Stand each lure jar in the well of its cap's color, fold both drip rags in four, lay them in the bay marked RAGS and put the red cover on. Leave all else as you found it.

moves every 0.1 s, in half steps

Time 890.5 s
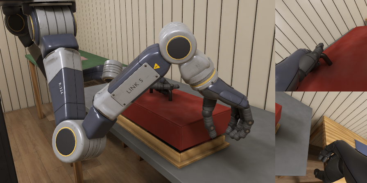C519 R545570378500600500598500517026t515526624i521567625m504568626r488568621l472570609e464572376 L522588478544589513420545461000t559401579i522447578m505447580r488450576l470448578e417581505

hold
hold
L496494501
hold
hold
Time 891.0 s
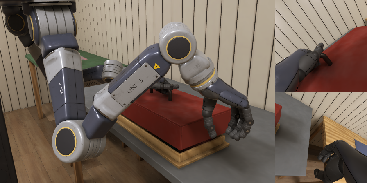C519 R545570378500600500598500517026t515526624i521567625m504568626r488568621l472570609e464572376 L522588478544589513420545461000t559401579i522447578m505447580r488450576l470448578e417581505

hold
hold
L496496499
hold
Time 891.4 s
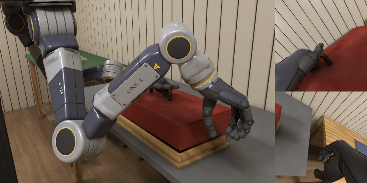C519 R545570378500600500598500517026t515526624i521567625m504568626r488568621l472570609e464572376 L522588478544589513420545461000t559401579i522447578m505447580r488450576l470448578e417581505

L496496499
L496496499
L496498497502502500500
L496500497
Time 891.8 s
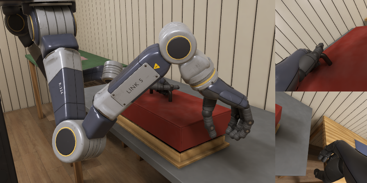C519 R545570378500600500598500517026t515526624i521567625m504568626r488568621l472570609e464572376 L522589477544589513419545462000t559401579i522447578m505447580r488450576l470448578e417581505

L496502499
L496504501
L496504501
L496504501
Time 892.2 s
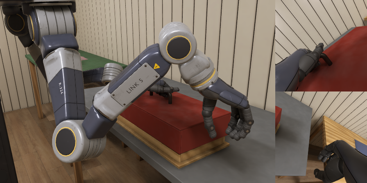C519 R545570378500600500598500517026t515526624i521567625m504568626r488568621l472570609e464572376 L522591477544589513419545462000t559401579i522447578m505447580r488450576l470448578e416581505

L496504499
L496506499
L496506499
L496506501
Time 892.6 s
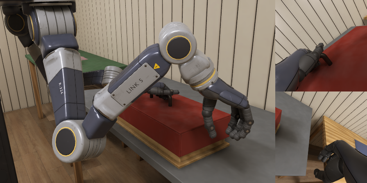C519 R545570378500600500598500517026t515526624i521567625m504568626r488568621l472570609e464572376 L522594477544589513419545462000t559401579i522447578m505447580r488450576l470448578e416581505

L496504501
L496504499
L496504499
L496506499
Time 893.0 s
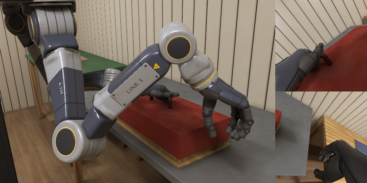C519 R545570378500600500598500517026t515526624i521567625m504568626r488568621l472570609e464572376 L522596477544589513419545462000t559401579i522447577m505447580r488450576l470448578e415582505

L496506501
L496506501
L498504502
L498504500
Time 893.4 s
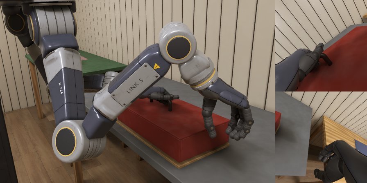C519 R545570378500600500598500517026t515526624i521567625m504568626r488568621l472570609e464572376 L522598477544589513419545462000t559401579i522447577m505447580r488450576l470448578e414582505

L496504499
L494504499
L496504501
L498502502
